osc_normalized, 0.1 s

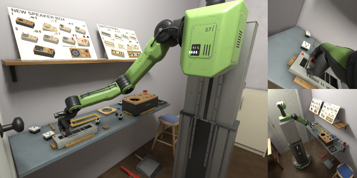R 417 -573 829, 0 -1 -100, 4 -100 1, 39, tips 16 20 124, 24 74 125, 6 74 125, -10 43 56. Base. Camera 645 184 1271, -69 -68 -25, -70 71 3

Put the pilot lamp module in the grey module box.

[0.000, 0.000, -0.025, 0.000, 0.000, 0.000, 0.50, 0.000, 0.000, 0.000, 0.000, 0.000, 0.000, 0.000, 0.000, 0.000, 0.000, 0.000, 0.000, 0.000, 0.000, 0.000]
